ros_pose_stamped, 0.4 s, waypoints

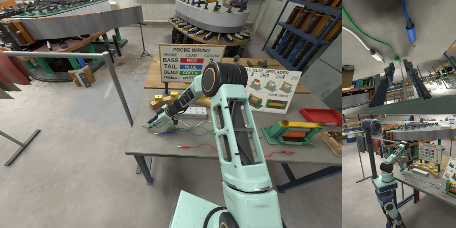R 424 477 37, -20 68 -70, -96 -28 1, 32. Base. Camera -6 163 710, 62 24 -74, 35 -94 0
pose: {position: {x: 0.4239, y: 0.4773, z: 0.0374}, orientation: {x: -0.737, y: 0.557, z: 0.309, w: 0.229}}
gripper: {position: 0.0324}
base: {forward: 0.0000, left: 0.0000, turn_left: 0.000}

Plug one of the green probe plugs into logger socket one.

pose: {position: {x: 0.4235, y: 0.4805, z: 0.0360}, orientation: {x: -0.735, y: 0.557, z: 0.311, w: 0.233}}
base: {forward: -0.0001, left: -0.0001, turn_left: 0.000}
